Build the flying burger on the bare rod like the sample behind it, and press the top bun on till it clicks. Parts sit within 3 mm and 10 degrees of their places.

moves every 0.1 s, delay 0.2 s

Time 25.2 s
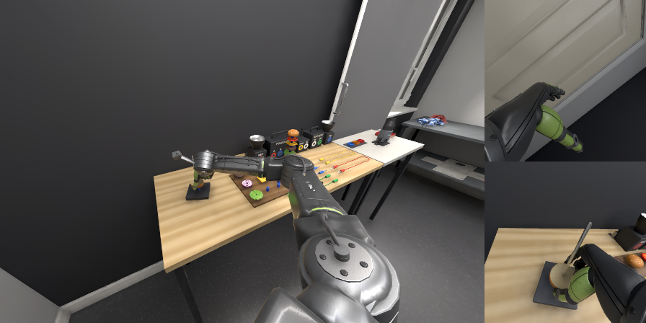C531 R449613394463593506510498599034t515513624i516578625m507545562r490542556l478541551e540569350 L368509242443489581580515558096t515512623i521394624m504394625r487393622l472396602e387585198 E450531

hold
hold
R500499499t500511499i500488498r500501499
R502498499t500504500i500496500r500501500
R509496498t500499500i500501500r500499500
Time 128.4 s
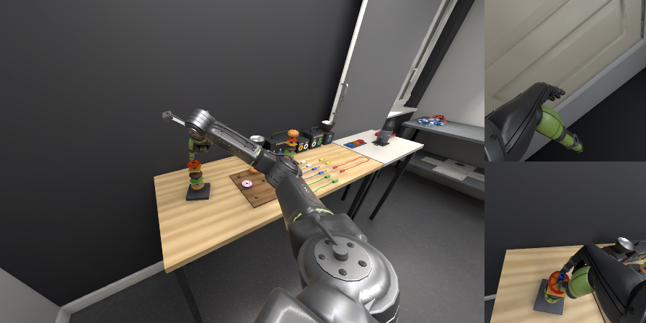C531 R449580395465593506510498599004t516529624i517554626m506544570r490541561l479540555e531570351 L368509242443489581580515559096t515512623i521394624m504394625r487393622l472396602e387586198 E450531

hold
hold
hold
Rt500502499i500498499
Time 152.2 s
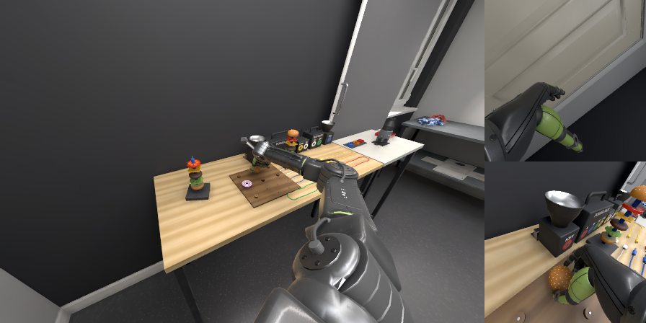C531 R517617433470593523558498582035t515510624i516576625m507543574r490541566l479539560e566569342 L368509242443489581580515559096t515512623i521394624m504394625r487393622l472396602e386586198 E450531

Rt500506500i500494500r500500499l500500499
Rt501512499i501488498m500500497r500500497l500500497
Rt501516498i502484497l501500497
Rm500500497r500500497
Rt500518498i501484497m500500497r500500497l501501497
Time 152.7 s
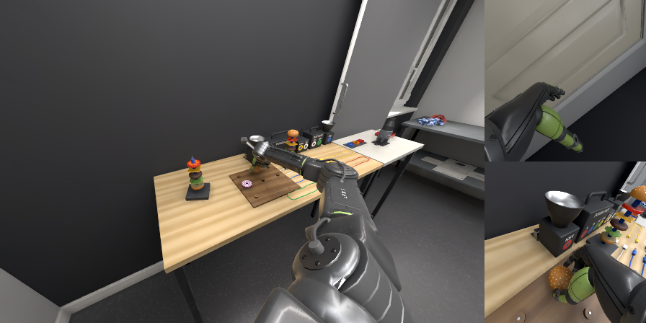C531 R517617433470593523558498582033t515511624i515575625m507544572r490541564l479539558e566569342 L368509242443489581580515559096t515512623i521394624m504394625r487393622l472396602e386586198 E450531

Rm500500497
Rm500500497r500500497l500500498
Rm500500497r500500497l500500498
R500498499
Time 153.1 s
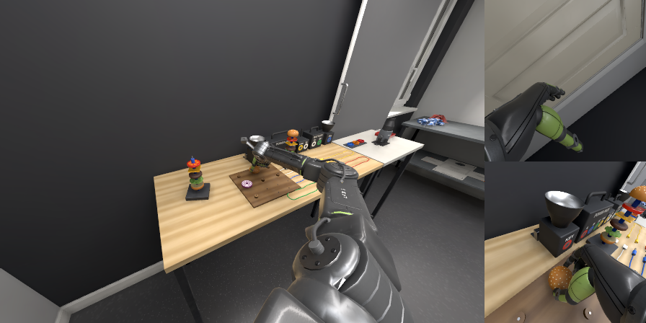C531 R517617433470593523558498582032t515512624i515574625m507544568r490541561l479540555e566569342 L368509242443489581580515559096t515512623i521394624m504394625r487393622l472396602e386586198 E450531

R500490499m500500497r500501497l500501498
R498480497
R492470493500498500500
R483464487500496500500i503483497m500501498r499501499l500501499
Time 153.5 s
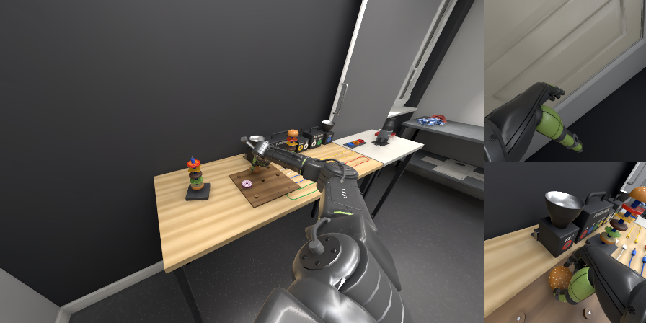C531 R517615433470593523558498582032t515512624i514575625m507544565r490541557l479540552e566568342 L368509242443489581580515559096t515512623i521394624m504394625r487393622l472396602e386586197 E450531

R473464480501494500500
R465468474500492500500
R462473472500490500500
R461474472500489500500
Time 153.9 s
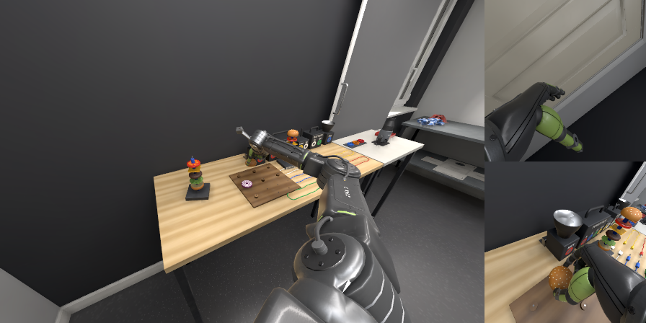C531 R507601427469593521552498585032t515512624i516574626m507545563r490542556l478541551e565566343 L368509242443489581580515559096t515512623i521394624m504394625r487393622l472396602e386586198 E450531

R460475471500488500500
R461474472500488500500
R462472472500488500500e480501508
R462471473500489500500e479499508
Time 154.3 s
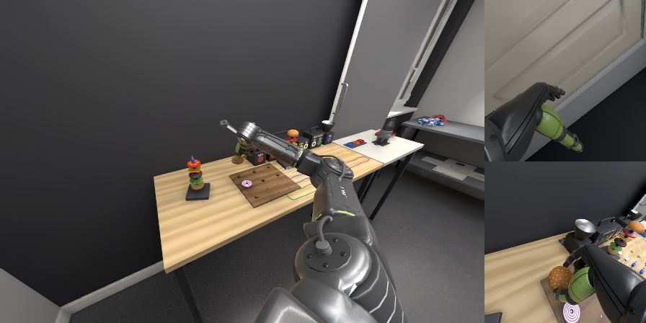C531 R490590415466593516537498593032t514512624i516574626m507545563r490542556l478541551e559567345 L368509242443489581580515559096t515512623i521394624m504394625r487393622l472396602e386586198 E450531

R463469474500489500500
R464468475500490500500
R465469475500491501500
R466473476500492501500
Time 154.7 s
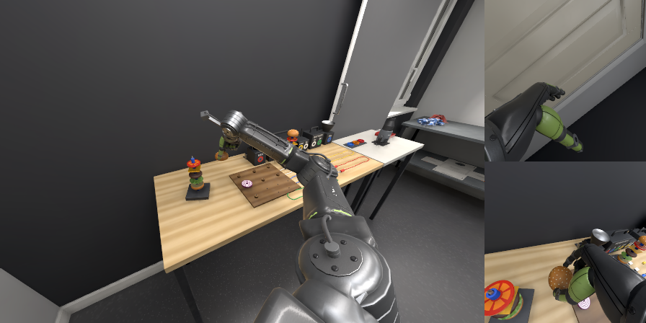C531 R473577403464593510521498598032t514512624i516574626m507545563r490542556l478541551e548567349 L368509242443489581580515559096t515512623i521394624m504394625r487393622l472396602e386586198 E450531

R473480481500495500500
R481488487500497500500
R490494493
hold
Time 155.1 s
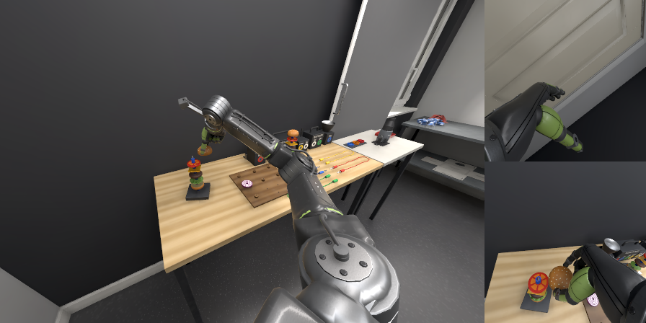C531 R460568395463593506511498599032t514512624i516574626m507545563r490542556l478541551e537565351 L368509242443489581580515559096t515512623i521394624m504394625r487393622l472396602e387586198 E450531

Rt502517498r500501499
hold
hold
hold
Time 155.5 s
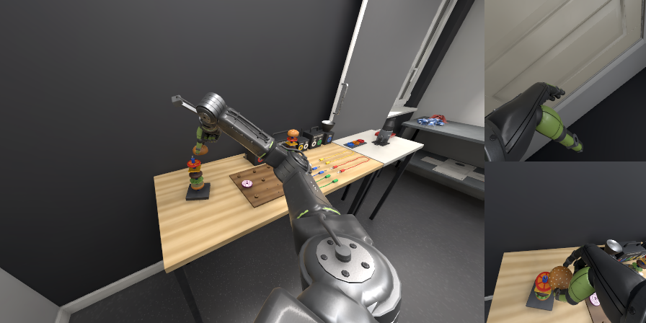C531 R458567394463593506510498599032t515512624i516574626m507545563r490542556l478541551e536565351 L368509242443489581580515558096t515512623i521394624m504394625r487393622l472396602e387586198 E450531

hold
R490501500
R480503501
R478504501
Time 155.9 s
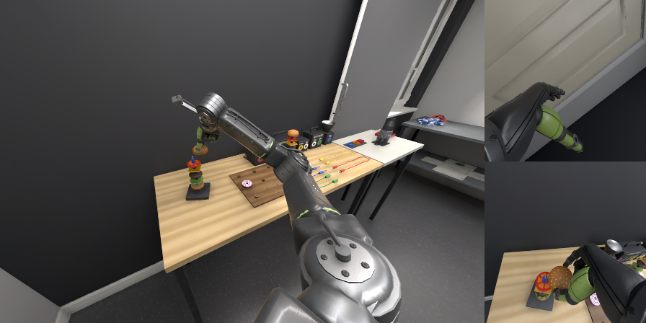C531 R457567394462592506510498599032t515512624i516574626m507545563r490543556l478542551e535565351 L368509242443489581580515559096t515512623i521394624m504394625r487393622l472396602e386586198 E450531

R483505501
R490506500
R496506499
R500506499
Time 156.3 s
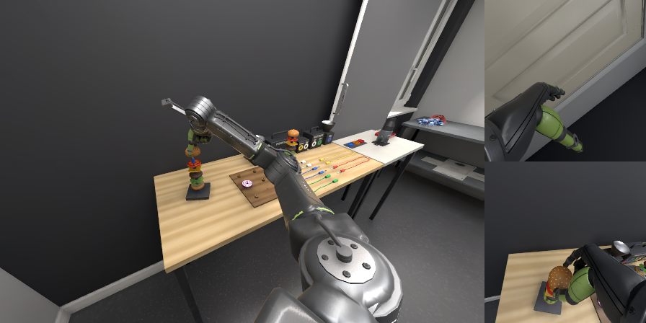C531 R449570395463593505510498599032t515512624i516574626m507545563r490543556l478542551e529567351 L368509242443489581580515559096t515512623i521394624m504394625r487393622l472396602e387586198 E450531

R501505499
R501504499
R501502499
R501501499
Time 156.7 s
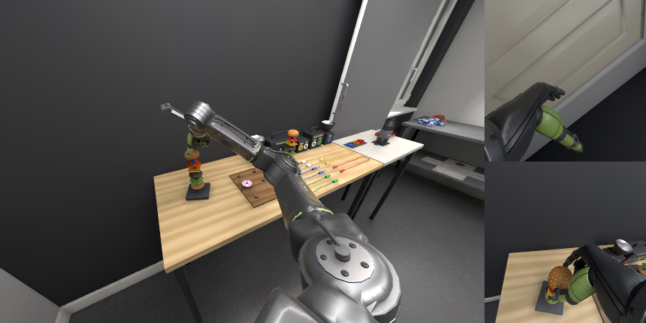C531 R449573395463593506510498599032t515512624i516574626m507545563r490543556l478542551e529568351 L368509242443489581580515559096t515512623i521394624m504394625r487393622l472396602e387586198 E450531

hold
hold
hold
R500500498t503527495i502474493m500500501r500500501
R500501498t504539489i504464486
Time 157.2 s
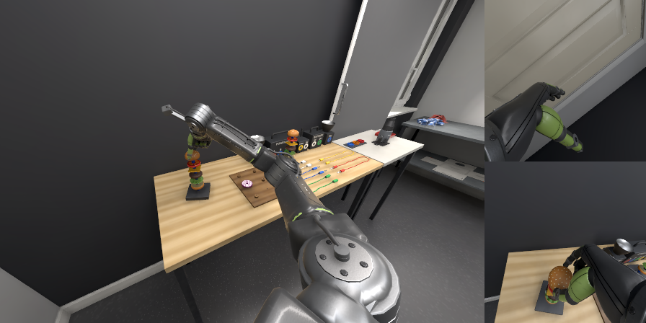C531 R449574395463593506510498599032t515512624i516574626m507545563r490543556l478542551e529568351 L368509242443489581580515559096t515512623i521394624m504394625r487393622l472396602e387586198 E450531

R500503499t504540489i505463486
R500504499t504541488i504462484r500501500
R500507499m500500499
R500510499i505462485
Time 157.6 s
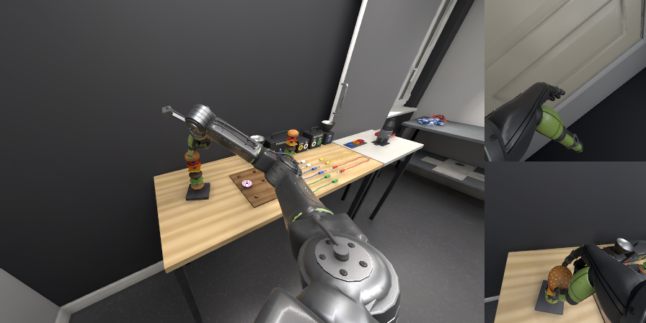C531 R449575395462592506510498599031t516513624i516573625m507545563r490543556l478542551e529569351 L368509242443489581580515559096t515512623i521394624m504394625r487393622l472396602e386586198 E450531

R500514499
R499517500
R499518500e504504499
R499520500e504504499
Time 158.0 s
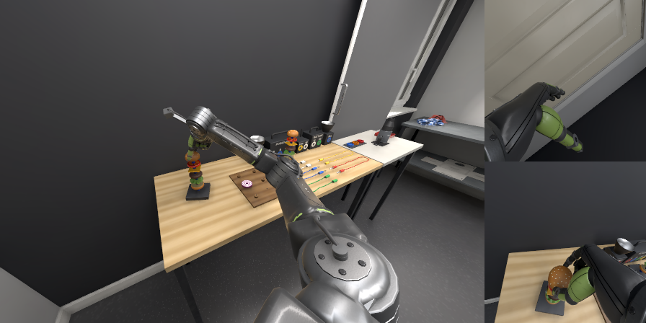C531 R449575396461592507510497599031t518513624i515574625m507545563r490543556l478542551e530570352 L368509242443489581580515559096t515512623i521394624m504394625r487393622l472396602e386586199 E450531

R499521500
hold
R498521500
hold
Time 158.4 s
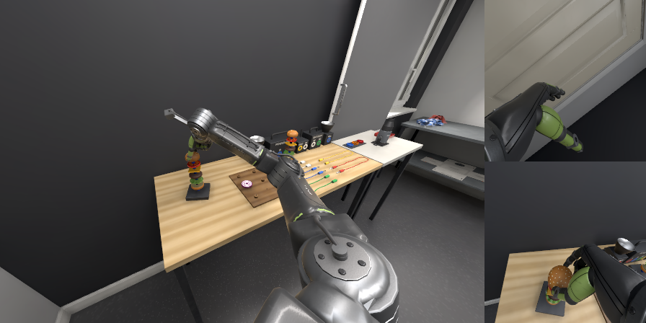C530 R449576396460591507510496599031t519514624i515574625m507545563r490543556l478542551e531570352 L368509242443488581580515559096t515512623i521394624m504394625r487393622l472396602e386586199 E450531

hold
R498515500
R498509500
R498504500
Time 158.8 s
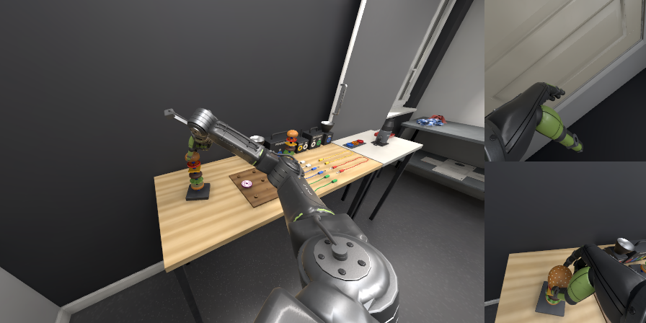C531 R449576396460592507510496599031t520514624i515574625m507545563r490543556l478542551e531570352 L368509242443489581580515559096t515512623i521394624m504394625r487393622l472396602e386586199 E450531

R499500499
R499498499
R499496499
R500496499
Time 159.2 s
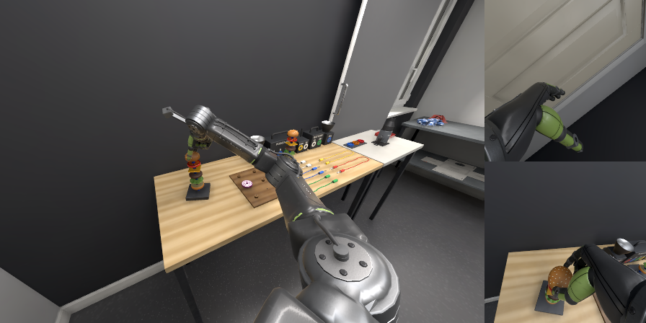C531 R449575395463593506510498599031t518513624i514573625m507545563r490543556l478542551e530569351 L368509242443489581580515559096t515512623i521394624m504394625r487393622l472396602e387586198 E450531

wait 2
R500498499t501522496i503480495
R500499499t500499500i500499500
Rt500498500i500502500
R501498498t500496500i500504500
R507495498t499493499i500510500m500499503r500499502l500499501
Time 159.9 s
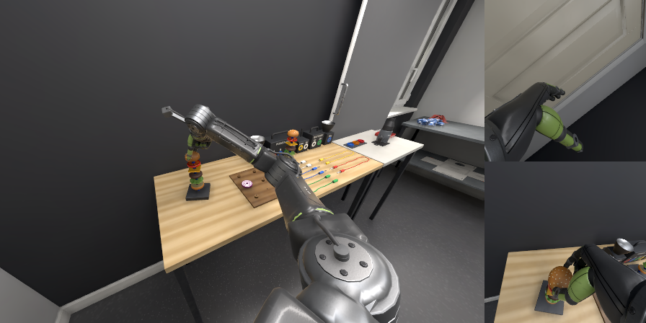C531 R449575395462592506510498599033t517511625i514574625m507545563r490543556l478542551e530568351 L368509242443489581580515559096t515512623i521394624m504394625r487393622l472396602e387586198 E450531

R516491497t499484499i501523499m500499506r500497504l501497503
R526485496t498479499i501526499r500499503l500498505
R533479495t499485499m500500506r500497504l500499503
R535476495m500500506r500498504l500500502
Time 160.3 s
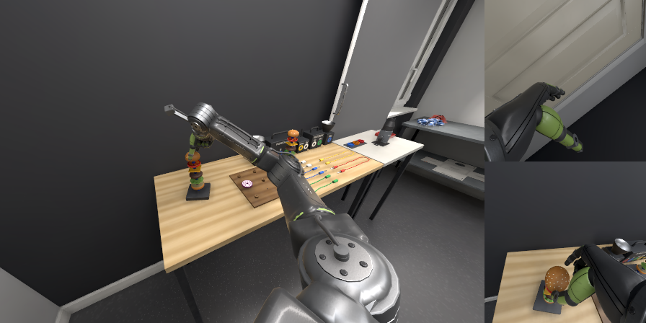C531 R454572394462593506510498599053t516500624i514592625m507543567r490541559l479539553e535567351 L368509242443489581580515558096t515512623i521394624m504394625r487393622l472396602e387586198 E450531

R533475496t500499500l501500502
R525479497t499501500r500500502
R517486497r500500502
R509492497m500500501l500500502
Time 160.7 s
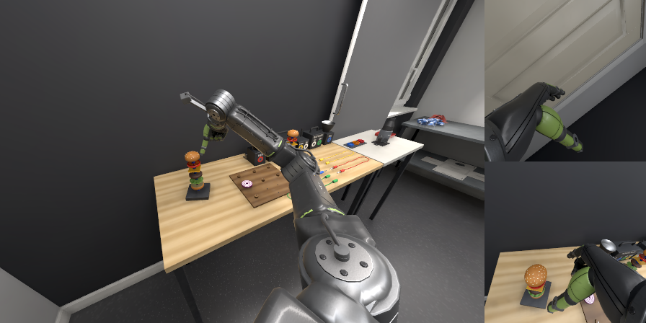C531 R468562393462592506510498599071t515488623i515604624m507543573r490539563l479539556e544564350 L368509242443489581580515559096t515512623i521394624m504394625r487393622l472396602e386586198 E450531

Rr500501501
Rr500501501l500500502
hold
hold
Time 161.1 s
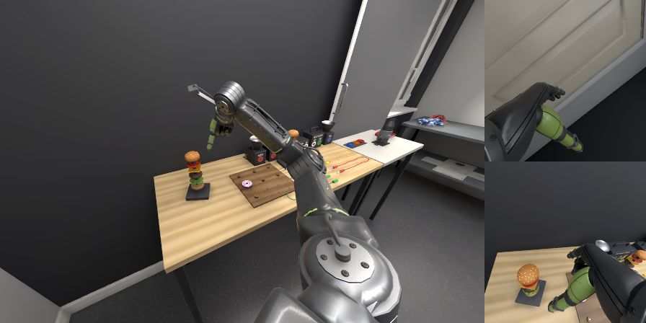C531 R471560393462592506510498599069t515490623i515604624m507543574r490540565l479539559e546563350 L368509242443489581580515559096t515512623i521394624m504394625r487393622l472396602e387586198 E450531

hold
hold
hold
hold
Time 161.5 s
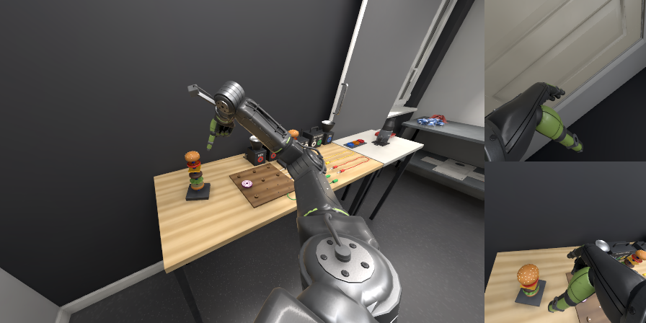C531 R471560393462592506510498599069t515490623i515604624m507543574r490540566l479539559e546563350 L368509242443489581580515559096t515512623i521394624m504394625r487393622l472396602e387586198 E450531

hold
hold
hold
hold
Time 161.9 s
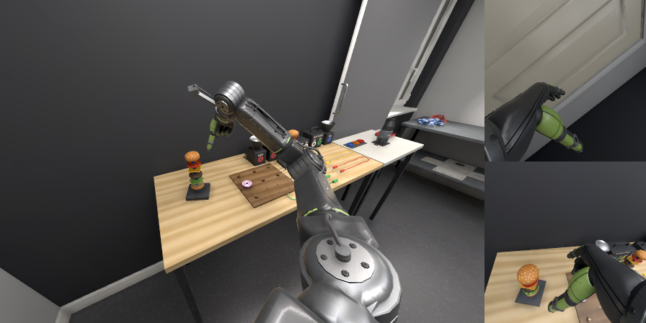C531 R471560393462592506510498599069t515490623i515604624m507543574r490540566l479539559e546563350 L368509242443489581580515559096t515512623i521394624m504394625r487393622l472396602e387586198 E450531

done
